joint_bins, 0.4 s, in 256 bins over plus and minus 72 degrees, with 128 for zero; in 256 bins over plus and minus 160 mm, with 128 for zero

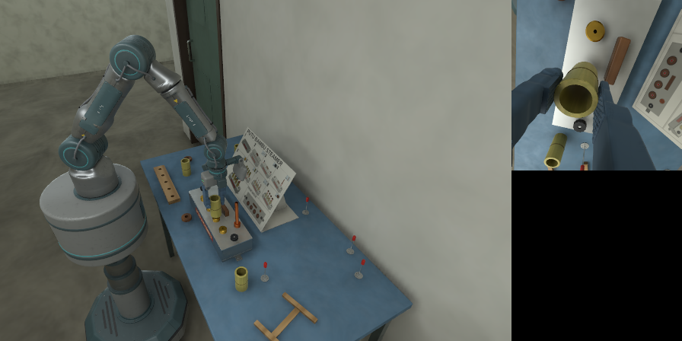R joints 31 32 118 0 30 60, 439 -241 167, 1 0 -100, 100 0 1, 43. Torso joints 271. Base. Camera 113 -1123 1009, 39 70 -60, 88 -47 1

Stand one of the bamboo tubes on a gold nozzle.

128 130 129 128 125 128 94 128 128 128 128
